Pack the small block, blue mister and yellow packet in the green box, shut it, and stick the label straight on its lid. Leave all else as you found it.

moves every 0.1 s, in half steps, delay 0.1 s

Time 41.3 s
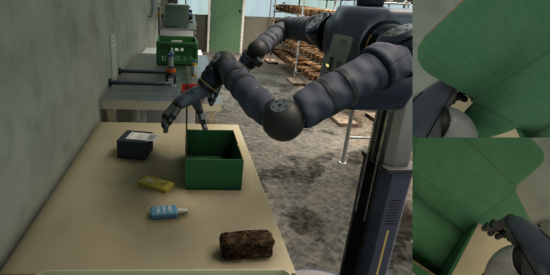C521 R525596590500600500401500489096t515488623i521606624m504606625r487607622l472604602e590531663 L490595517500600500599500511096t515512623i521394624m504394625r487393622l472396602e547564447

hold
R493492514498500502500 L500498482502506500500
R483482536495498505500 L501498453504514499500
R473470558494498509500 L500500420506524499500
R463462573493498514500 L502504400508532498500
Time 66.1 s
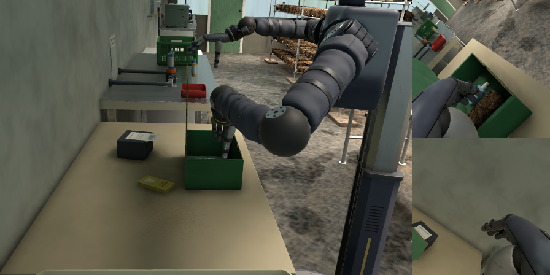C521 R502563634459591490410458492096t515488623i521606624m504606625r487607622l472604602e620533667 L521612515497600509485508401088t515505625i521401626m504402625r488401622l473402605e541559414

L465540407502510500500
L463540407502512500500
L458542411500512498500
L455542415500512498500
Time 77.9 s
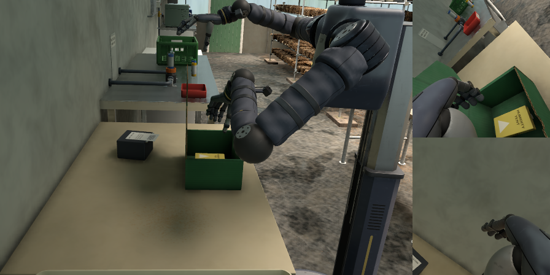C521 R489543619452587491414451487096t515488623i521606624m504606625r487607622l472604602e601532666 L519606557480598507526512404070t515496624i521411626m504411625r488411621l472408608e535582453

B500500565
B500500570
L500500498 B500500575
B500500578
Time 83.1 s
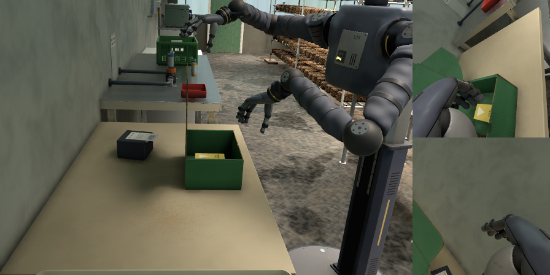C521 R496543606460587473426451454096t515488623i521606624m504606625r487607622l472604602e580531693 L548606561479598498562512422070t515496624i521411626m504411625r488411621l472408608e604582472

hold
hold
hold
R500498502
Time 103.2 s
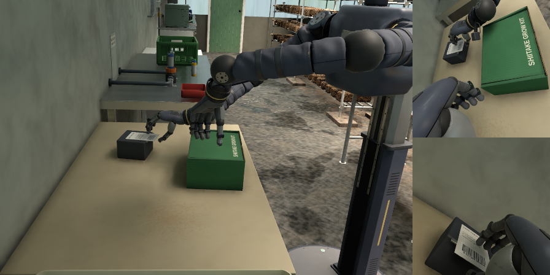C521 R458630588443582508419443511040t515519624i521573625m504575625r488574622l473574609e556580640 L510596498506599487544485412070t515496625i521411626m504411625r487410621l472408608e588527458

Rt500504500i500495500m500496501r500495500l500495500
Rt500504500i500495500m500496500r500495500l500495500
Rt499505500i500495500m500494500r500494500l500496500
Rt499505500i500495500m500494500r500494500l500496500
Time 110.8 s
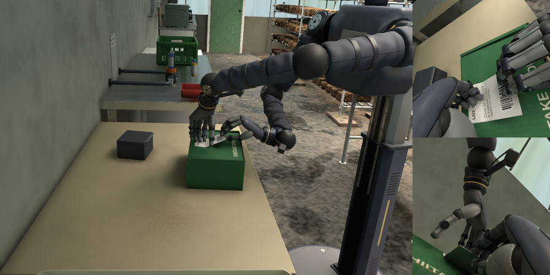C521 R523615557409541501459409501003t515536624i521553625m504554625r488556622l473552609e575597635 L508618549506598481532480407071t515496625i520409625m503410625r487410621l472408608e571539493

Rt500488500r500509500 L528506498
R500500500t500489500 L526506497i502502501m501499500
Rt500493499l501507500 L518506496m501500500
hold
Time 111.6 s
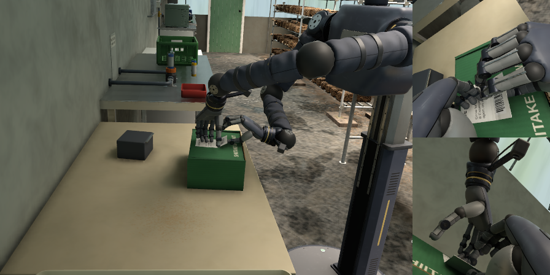C521 R523615557409541501459409501032t515519624i521566625m504566625r488567622l473569609e575597635 L513618549506598481532480407071t515496625i521411626m504408625r487410621l472408608e572537488

R502498500t499497500i500507500m500507500r500507500l500507500 L504506497
R514496499t500492500i500510500m500510500r500510500l500510500 Li500499500m500502500
R526492499t500491500
R534490497t499494499
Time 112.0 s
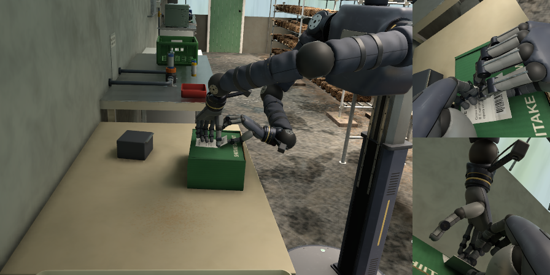C521 R523615557409541501459409501035t515519624i521570625m504570625r488570622l473573609e576597635 L514618549506598481532480407070t515496625i521411625m504410625r487410621l472408608e572537488

R536484499e525514505 L503504495
R533460504e521510514 L513506495i499498500
R530440516502500498500t499501500 L525506495m499498501
R530452549505500493500t500505501e518492560 L534506497498502498500i499499500
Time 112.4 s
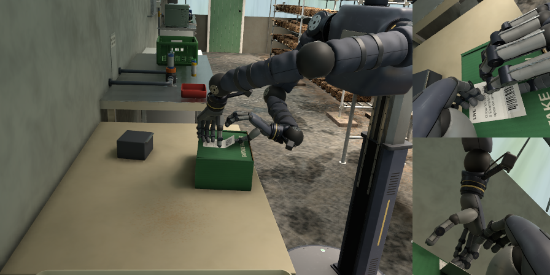C521 R529612557409541502459409501051t515510624i521576625m504576625r488577622l473579609e579599636 L515618549507598481531480407069t515496625i522412626m505413625r487410621l472408608e573537487

R532480581507498484500t501506501e536484591 L538506498
R528506598510494478500 L539508500m500499501
R518520600511492473500 L539508500
R502524602513490471500 L536508497i501500500m501498500
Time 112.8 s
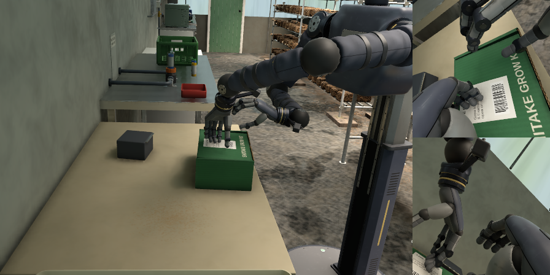C521 R536605572413550502450414495045t515516625i521576625m504576625r488577622l473579609e584595654 L522618549506598481531481407070t515496625i520410625m503412625r487410621l472408608e574534483

R488520602515490471500t500501500 L534508495
R482518604515490471500e492394606 L530506496i501501500
R484520603512488469500e494380595 L524502497m502498501
R486524603510488469500e502374583 L516482497498500498500
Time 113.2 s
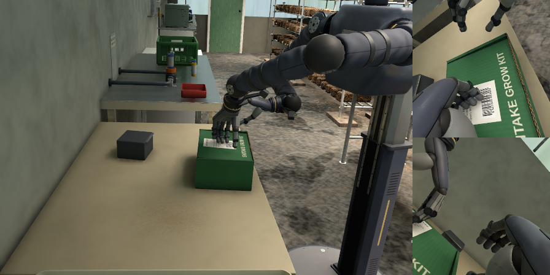C521 R535611595426568501433428482044t515517625i521576625m504576625r488577622l473579609e585577678 L528619549506598481531480407070t515496625i521410625m503411625r487410621l472408608e575532479

R489526598511488471500 L509460494m501498501
R496524582507490476500 L509452472500494500500m499500500
R500520561505492483500 L517460444500486502500m499501499
R500512533504496491500 L527480419503478505500e541456431
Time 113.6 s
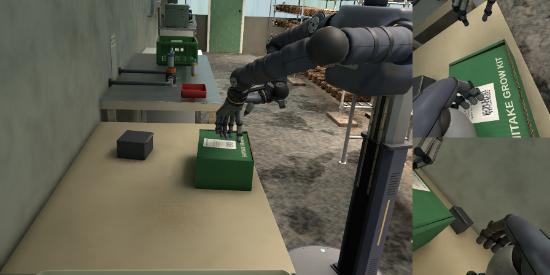C521 R534617615442581501422445471044t515517625i521576625m504576625r488577622l473579609e586551693 L531612547506598481533480408071t515496625i521411625m505409626r487410621l472408608e577527475

L534496405503472505500
L537500401503470505500
R500500500500500500500 L536498403505468505500
L536494403505468505500e581498417
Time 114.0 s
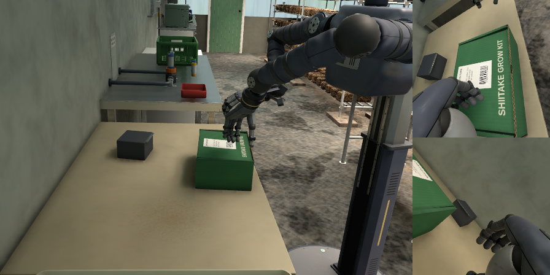C521 R534618620445584501420448468044t515517625i521576625m504576625r488577622l473579609e587546694 L538610528505599484551483415070t515496625i521411625m504410625r487410621l472408608e588519460

L536492403503468505500e586508422
L536492403503468505500e590510431
L534496405503470504500e594524438
L527498421501476504500e584524451
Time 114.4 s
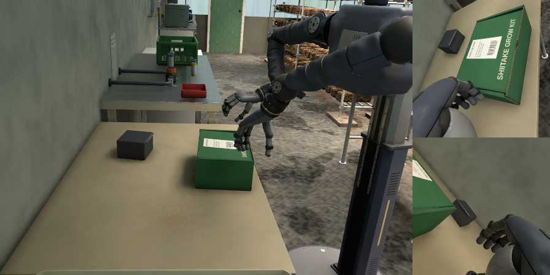C521 R534618620445584501420448468044t515517625i521576625m504576625r488577622l473579609e587546694 L544608510504599488568488428070t515496625i521411625m504410625r487410621l472408608e607519443

L521500443500482502500
L511502471500490502500
R500502500 L504502491
hold
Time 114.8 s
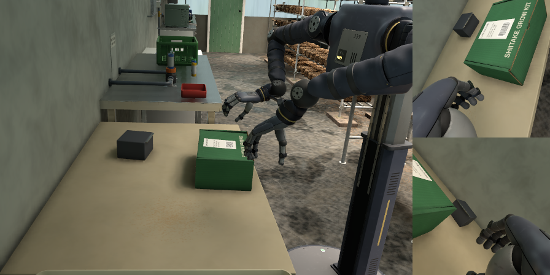C521 R534618620445584501420448468044t515517625i521576625m504576625r488577622l473579609e587546694 L550608494503599491580492440070t515496625i521411625m504410625r487410621l472408608e620523435

L498500500
hold
hold
hold
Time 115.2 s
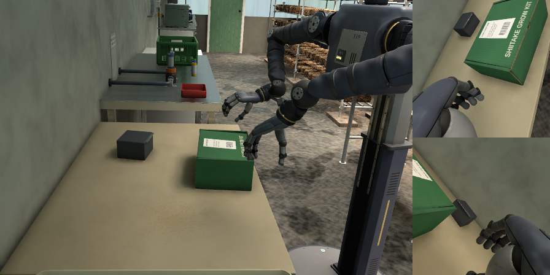C521 R534618620445584501420448468044t515517625i521576625m504576625r488577622l473579609e587546694 L550608494503599490580492440070t515496625i521411625m504410625r487410621l472408608e620523435

hold
hold
hold
hold
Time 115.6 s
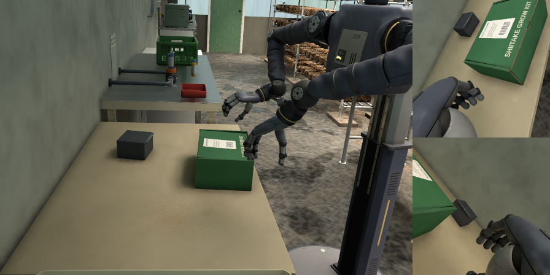C521 R534618620445584501420448468044t515517625i521576625m504576625r488577622l473579609e587546694 L550608494503599490580492440070t515496625i521411625m504410625r487410621l472408608e620523435

hold
hold
hold
hold
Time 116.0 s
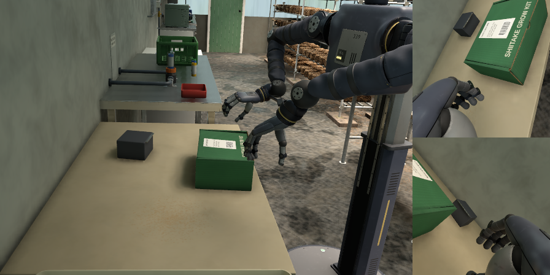C521 R534618620445584501420448468044t515517625i521576625m504576625r488577622l473579609e587546694 L550608494503599490580492440070t515496625i521411625m504410625r487410621l472408608e620523435

done
